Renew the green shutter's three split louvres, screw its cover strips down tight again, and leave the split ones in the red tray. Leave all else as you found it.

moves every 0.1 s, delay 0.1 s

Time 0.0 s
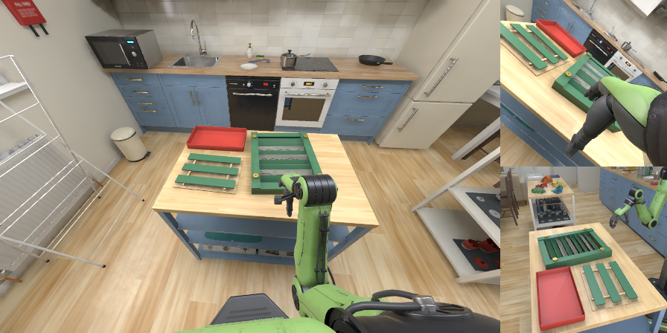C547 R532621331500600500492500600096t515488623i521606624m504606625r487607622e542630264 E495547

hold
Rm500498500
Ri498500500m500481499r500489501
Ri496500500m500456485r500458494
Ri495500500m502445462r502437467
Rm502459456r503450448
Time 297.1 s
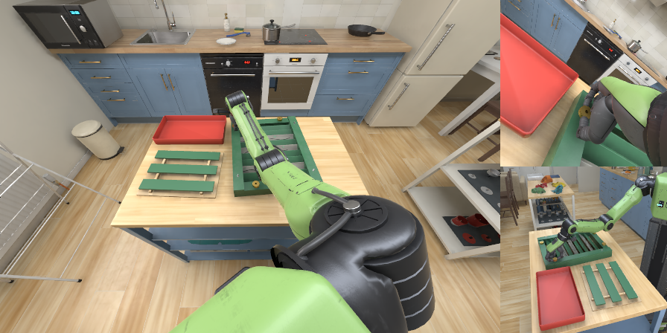C552 R483629418500600500491500600009t513530606i521564608m507544574r490541567e517595329 E465552

Rt496507499i504493498
Rt497508498
hold
Rt497499500i503501500
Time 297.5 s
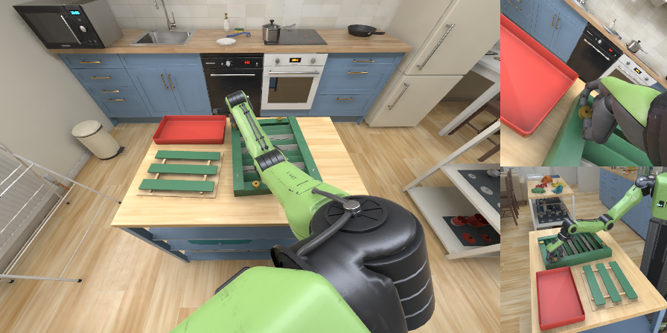C552 R483628418500600500491500600005t506533606i528561608m507544574r490541567e517596329 E465552

Rt496497500i504504500
Rt498496500i503505500
Rt503496500i497506500
Rt509496500i491505500
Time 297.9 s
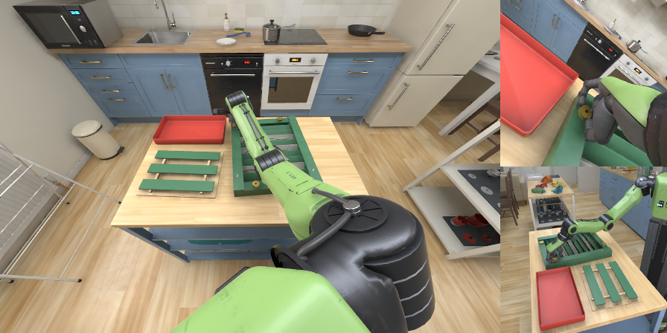C552 R483629418500600500491500600010t503530606i531565608m507544574r490541567e517595329 E465552

Rt513496500i488504500
Rt511498500i491501500
Rt506501500i495498500
Rt502505499i498494499
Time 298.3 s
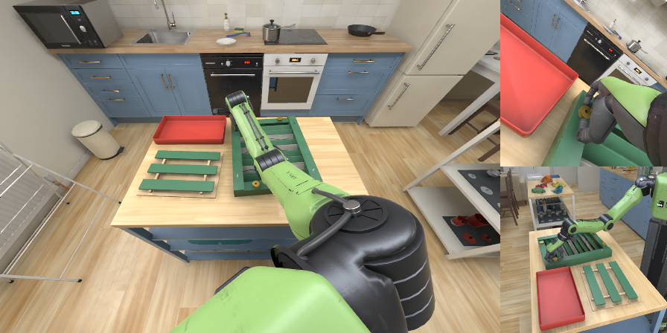C552 R483629418500600500491500600016t517526606i519569608m507544574r490541567e517595329 E465552

Rt500507498i500492498
Rt499506499
Rt498505499i502495499
Rt497505499i503495499
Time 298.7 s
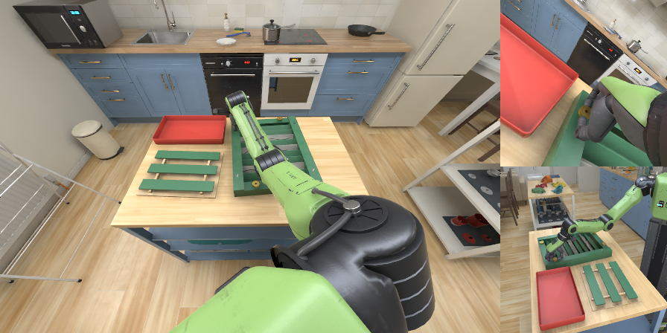C552 R483629418500600500491500600011t517529606i518565607m507544574r490541567e517595329 E465552

Rt496505498i504494498
Rt496506498i504494498
Rt496506498i504494498
Rt496507498i503493498
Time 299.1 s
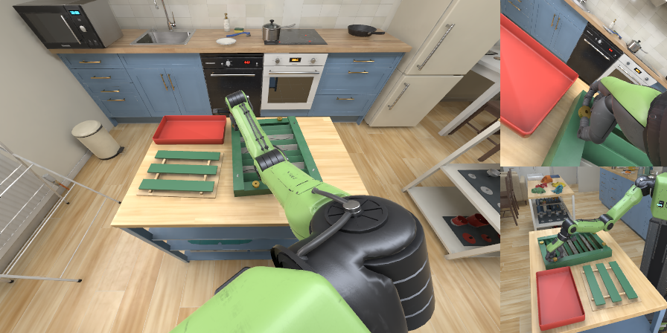C552 R483629418500600500491500600009t512530606i523564608m507544574r490541567e517596329 E465552

Rt496508498i502493498
Ri501493498
Rt497501500i503500500
Rt496498500i504503500
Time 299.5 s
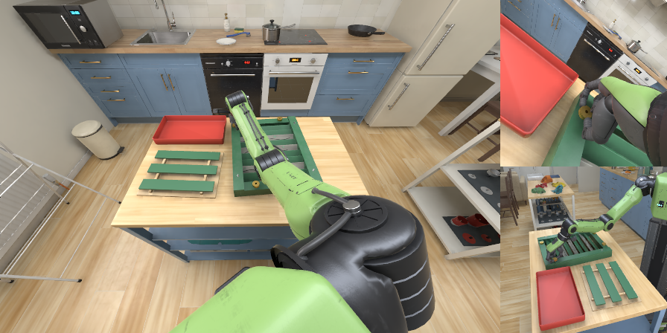C552 R483628418500600500491500600005t506533606i528561608m507544574r490541567e517596329 E465552

Rt496496500i503504500
Rt501496500i500505500
Rt508496500i494506500
Rt513496500i489505500
